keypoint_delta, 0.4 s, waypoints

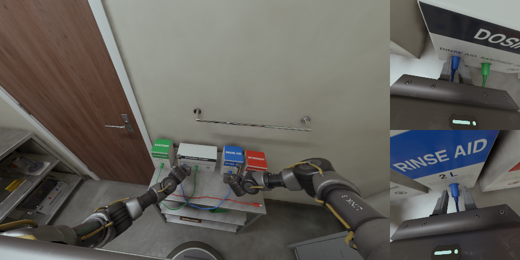R 226 810 416, 8 74 66, 99 0 -13, 32. L -70 810 471, 9 74 67, 99 0 -14, 17. Base. Camera 879, 0 70 71, 100 0 0

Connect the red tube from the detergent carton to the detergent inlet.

R500499499496501501505501499 L500498498515500497485501501 B500500500
